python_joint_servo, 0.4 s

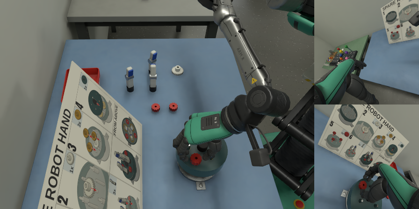R joints 115 34 -106 99 66 -94 113, 572 -152 118, 0 1 -100, 67 -75 -1, 31, tips 14 24 125, 24 70 125, 6 70 125, -10 40 66, -22 39 59. L joints 86 49 -50 112 60 -98 50, 543 178 242, 0 0 -100, -100 0 0, 96, tips 15 12 123, 21 -106 124, 4 -106 125, -12 -107 122, -28 -104 102. Torso joints 193. Base. Camera 849 8 686, -42 -46 -78, -75 66 2
right.servo_j([2.007, 0.593, -1.845, 1.730, 1.158, -1.646, 1.964])
right.gripper.move(0.031)
right.move_thumb(0.014, 0.024, 0.125)
right.move_index(0.024, 0.070, 0.125)
right.move_middle(0.006, 0.070, 0.125)
right.move_ring(-0.010, 0.040, 0.066)
right.move_little(-0.022, 0.039, 0.059)
left.servo_j([1.508, 0.847, -0.880, 1.954, 1.040, -1.715, 0.865])
left.gripper.move(0.096)
left.move_thumb(0.015, 0.012, 0.123)
left.move_index(0.021, -0.106, 0.124)
left.move_middle(0.004, -0.106, 0.125)
left.move_ring(-0.012, -0.107, 0.122)
left.move_little(-0.028, -0.104, 0.102)
torso.move(0.193)
base.move(0.000, 0.000, 0.000)

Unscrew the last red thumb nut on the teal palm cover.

right.servo_j([2.042, 0.279, -2.009, 1.275, 1.590, -1.869, 2.543])
right.gripper.move(0.021)
right.move_thumb(0.015, 0.030, 0.125)
right.move_index(0.024, 0.065, 0.125)
right.move_middle(0.006, 0.066, 0.125)
right.move_little(-0.021, 0.039, 0.059)
left.servo_j([1.507, 0.846, -0.881, 1.954, 1.039, -1.715, 0.867])
